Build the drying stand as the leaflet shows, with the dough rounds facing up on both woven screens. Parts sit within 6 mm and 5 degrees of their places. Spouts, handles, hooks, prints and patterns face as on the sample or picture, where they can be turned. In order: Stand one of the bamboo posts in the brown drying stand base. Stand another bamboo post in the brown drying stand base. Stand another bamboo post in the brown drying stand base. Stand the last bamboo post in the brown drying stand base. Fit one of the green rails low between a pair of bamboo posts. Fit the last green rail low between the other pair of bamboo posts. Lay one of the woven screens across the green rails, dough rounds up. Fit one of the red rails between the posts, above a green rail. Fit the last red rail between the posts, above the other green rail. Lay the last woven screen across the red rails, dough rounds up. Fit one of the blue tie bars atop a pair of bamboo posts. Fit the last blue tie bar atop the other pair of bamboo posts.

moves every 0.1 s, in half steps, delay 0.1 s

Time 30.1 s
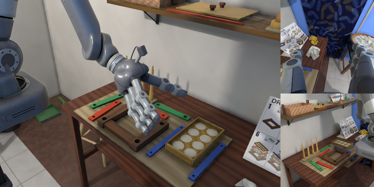C531 R521591383574542448443500418152t500408676i530590678m500590678r470590678e421478438

hold
R500504500
R500512500e500512500
R500524500e497526497
R500536500e498538499
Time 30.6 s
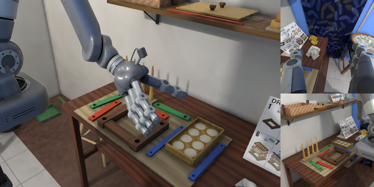C531 R521593383574542448443500418152t500408676i530590678m500590678r470590678e421479439

R500546500e505544505
R500552500e511548511
R500546500e506544507
R500540500e500540500
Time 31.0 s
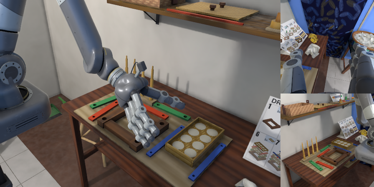C531 R521603383575542448443500418152t500408676i530590678m500590678r470590678e422488440

R500538500e499538498
R500536500e497538497
R500538500e497538497
R500542500e502542501
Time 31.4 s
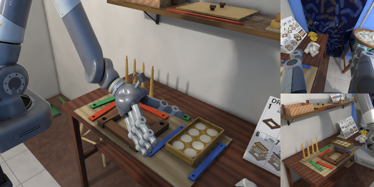C531 R521612383575542448443500418152t500408676i530590678m500590678r470590678e422497440

R500542500e502542501
R500538500e497538497
R499538498e497538497
R500540500e499540498
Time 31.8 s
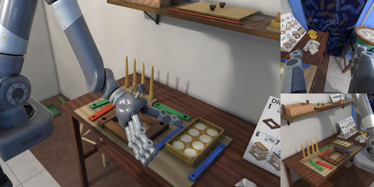C531 R521621383575542448443500418152t500408676i530590678m500590678r470590678e422506440

R500540500e498540499
R500536500e495538495
R500526500e486532487
R500514500e489518491
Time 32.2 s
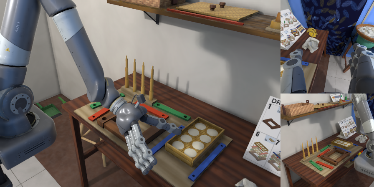C531 R521629383574542448443500418152t500408676i530590678m500590678r470590678e422515440

Re497506497
hold
hold
hold
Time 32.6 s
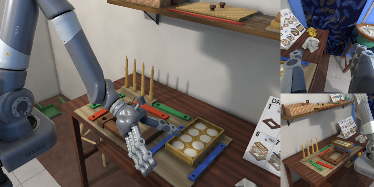C531 R521630383575542448443500418152t500408676i530590678m500590678r470590678e420517438

Ri500502499r500502499
Ri500510495r500510495
Ri500520490r500520490
Ri500523487r500523487
Ri500525484r500525484
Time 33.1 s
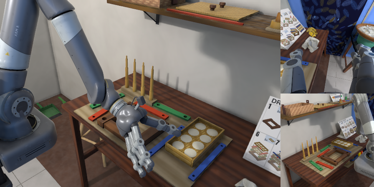C531 R521630383575542448443500418152t500408676i530603672m500590678r470603672e420517438

Ri500516489r500516489
Ri500510491r500510491
Ri500504496r500504496
hold
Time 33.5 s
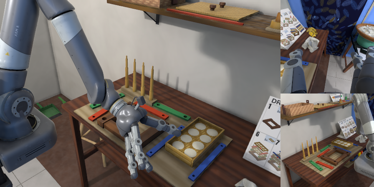C531 R521630383575542448443500418152t500407676i530622659m500590678r470622659e420518438

R502502514500498500500
R503504541499492502500
R502504570498484507500t500507500m500493500
R502504591498478509500t500512500m500488500
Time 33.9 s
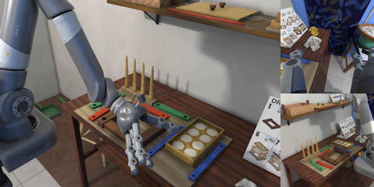C531 R521631389576543451447498415152t500408676i530625657m500590678r470625657e419518439

R502504599498476509500t500511500m500489500
R499506604496472509500t500510499m500490499
R497506604497470511500t500508499m500489499
R495504603497468511500t500507500m500489500
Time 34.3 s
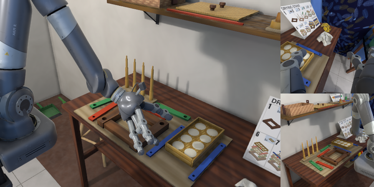C531 R522632412581548466465493407131t500421676i530625657m500575678r470625657e413516438

R493502603497466513500t500506500m500488500
R493502603497464513500t500507500m500487500
R493502603497464513500t500507500m500488500
R493504603495464514500t500508499m500488500
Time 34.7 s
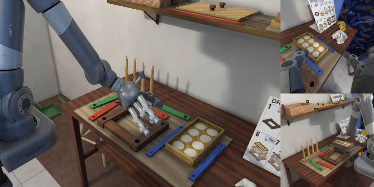C531 R520633436582555485491488401108t500429676i530625657m500560678r470625657e409514434

R491504604497464513500t500508499m500488500
R493502603497466513500t500509500m500488500
R492502602497466513500t500509500m500488500
R493502603497464513500t500510500m500488500
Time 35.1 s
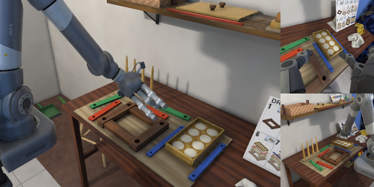C531 R519634460578563505518485403086t500437676i530625657m500547678r470625657e407513434

R493502603497464513500t500510500m500488500
R493502603497466513500t500510500m500488500
R493504603495466514500t500511500m500489500
R493508603495464514500t500512500m500495500
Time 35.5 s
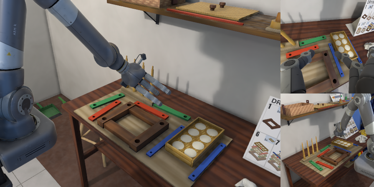C531 R517635483568570522544485412061t500448676i530625657m500533678r470625657e409515438

R494510601497464513500t500512500m500496500
R496510599499466513500t500512500
R494510599497466513500t500512500
R492514602497466513500t500501500m500498500
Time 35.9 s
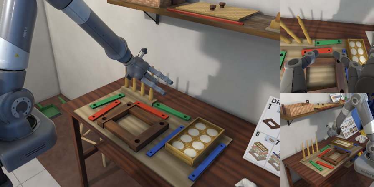C531 R516638506552577536567488427043t500461676i530625657m500528678r470625657e417517440

R494516599497468513500t500507498i500497503m500488496r500497503
R497516588499470511500t500506500i500501500m500501500r500501500
R500516575500476508500t500508499i500498502m500492498r500498502
R510518551501488504500t500500501i500501499m500506502r500501499
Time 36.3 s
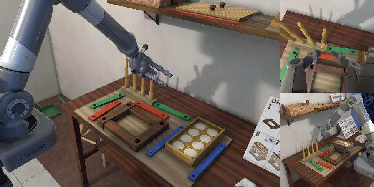C531 R514642527536582544583493445031t500468675i530625657m500523677r470625657e429523446

R513518534501496502500t500501500
R509510518i500504496r500504496
R505504505i500504496r500504496
Rt500501500
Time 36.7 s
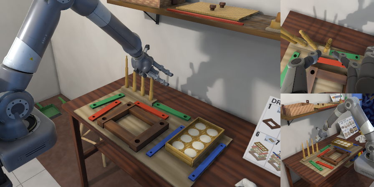C531 R516645534533583545586494449034t500469676i530622660m500526678r470622660e434528450

Ri500504496r500504496
R500500500i500503497r500503497
hold
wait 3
R508508512t500504500m500496500
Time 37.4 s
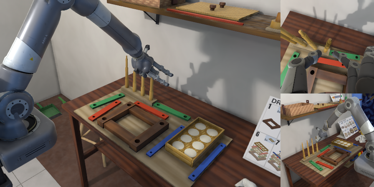C531 R516645534533583545585494448033t500470676i530621660m500527678r470621660e434528450

R517518524
R520522530t500504500m500496500
R515518525i500503497m500496499r500503497
R508508514t500505499i500501499m500492498r500501499
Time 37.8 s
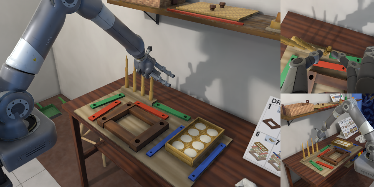C531 R520649539533583545585494448026t500474676i530621660m500523678r470621660e437532454

Rt500501500i500504497m500498500r500504497
Rt500504499i500502498m500494498r500502498
Rt500503500i500505496m500499501r500505496
Rt500503501m500497501
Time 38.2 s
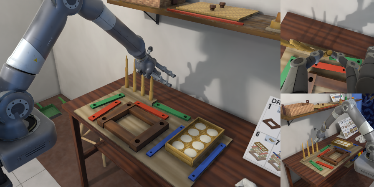C531 R520649540533583545585494448018t500476675i530622659m500518677r470622659e438533456

Rt500503501
Rt500503501m500496501
Rt500505500m500495500
Rt500505500m500495500
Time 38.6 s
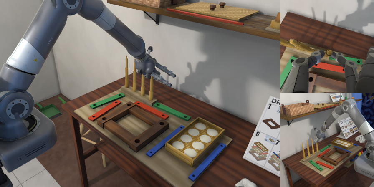C531 R520649540533583545585494448013t500480676i530624657m500516678r470624657e438533456

Rt500503499m500496498
Rt500505498i500496503m500491496r500496503
Rt500509496i500493506m500485493r500493506
Ri500493506r500493506
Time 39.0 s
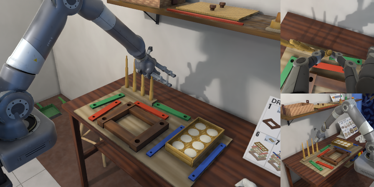C531 R520649540533583545585494448010t500481676i530622659m500514678r470622659e438533456

Rt500510496i500492506m500485494r500492506
Ri500492506r500492506
Ri500492506r500492506
Ri500492505r500492505
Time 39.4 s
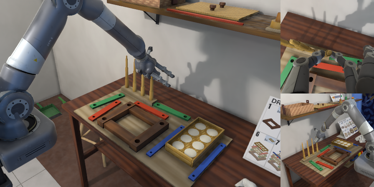C531 R520649540533583545585494448009t500482676i530613666m500514678r470613666e438533456

Ri500492505r500492505
R500498500i500492505r500492505
R500490500i500492504r500492504
R500478500
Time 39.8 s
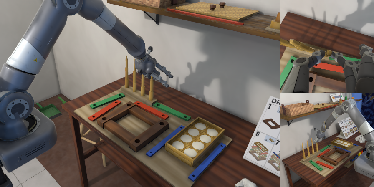C531 R520649540533583545585494448009t500482676i530604672m500514678r470604672e438533456

R499458498
R499446498i500495502r500495502
R500458500
R500480500
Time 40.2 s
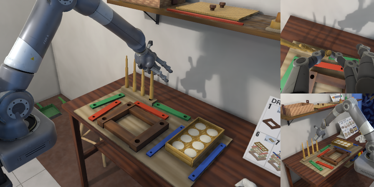C531 R520640540533582546585494448009t500482676i530597675m500514678r470597675e434530454

hold
R502498499
hold
hold
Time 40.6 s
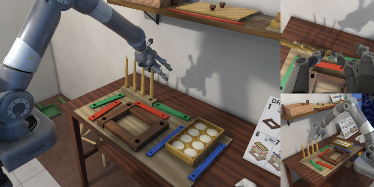C531 R520638540533583545585494448009t500482676i530595676m500514678r470595676e433529454

R502492491
R505484480500502500500
R509482458500504500500
R514484438501506502500
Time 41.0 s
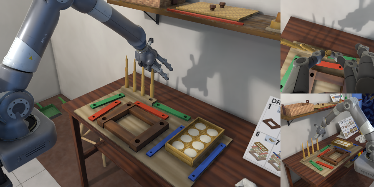C531 R521636537534583545585494448009t500482676i530595676m500514678r470595676e433528453

R519484418501510502500
R522480407500512500500
R521482403500516500500
R521488401501522502500
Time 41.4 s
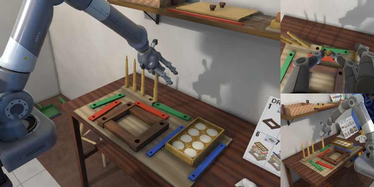C531 R525632518537582543580494441008t500482676i530595676m500514678r470595676e431523443

R519498402501524502500
R515506401499522502500
R515512403499518502500
R515516409501512502500
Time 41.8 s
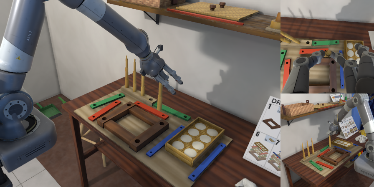C531 R529632496543583536569496428008t500482676i530595676m500514678r470595676e427519435

R512518422500508500500
R507516442498506501500
R502518470498504501500
R501522489
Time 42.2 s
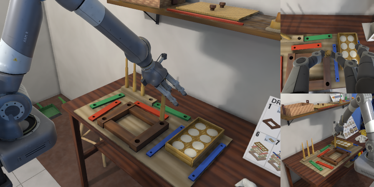C531 R531636481544583534565496424008t500482676i530595676m500514678r470595676e428517429

R501520496
R499510498
R499502498
hold
